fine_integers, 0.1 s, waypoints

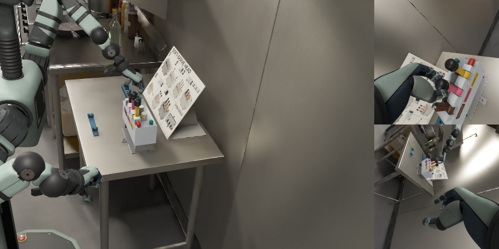R 341 -383 1118, 34 16 -93, 30 91 27, 28, tips 13 11 104, 13 67 106, 5 37 62, -8 34 55. L 450 224 1086, 0 0 -100, -100 10 0, 22, tips 12 -22 104, 20 -57 105, 5 -56 105, -8 -36 47. Base. Camera 434 -1265 1954, 14 82 -56, 99 -10 10
34097,-38272,111826,5030,27632,3259,2815,1250,1134,10436,1271,6744,10570,475,3673,6207,-827,3367,5533,45038,22408,108640,21084,-23238,-49,2218,1244,-2192,10422,2005,-5733,10531,503,-5607,10496,-814,-3552,4722,0,0,0

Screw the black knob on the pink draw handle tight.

34135,-38354,111778,5090,27637,3229,2878,1249,1086,10435,1269,6669,10525,481,3709,6145,-827,3392,5505,45091,22443,108605,12038,-28971,-43,782,1224,-2976,10226,1946,-5172,10423,502,-5264,10399,-810,-3515,4750,-8,8,-1
